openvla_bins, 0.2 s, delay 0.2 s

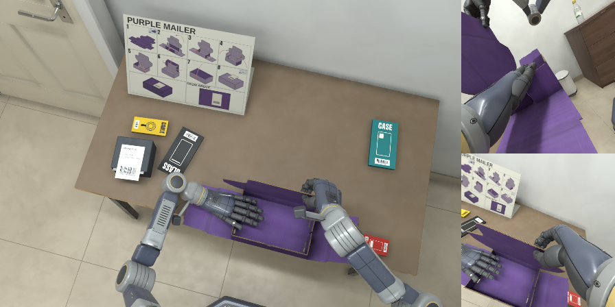R 201 117 1245, -33 21 92, 26 -92 30, 0, tips 16 48 122, 24 61 124, 7 61 124, -10 43 56, -22 42 51. L 14 216 1499, 48 51 72, -82 -3 57, 27, tips 51 -106 73, 26 -143 97, 5 -153 102, -18 -145 98, -40 -124 84. Base. Camera 2279, -1 -32 -95

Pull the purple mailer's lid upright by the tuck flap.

128 128 128 128 128 128 0 128 128 128 128 128 128 128 128 128 128 128 128 128 128 128 129 128 128 128 128 129 87 129 129 128 128 128 128 128 128 128 128 128 128 128 128 128 128 128 128
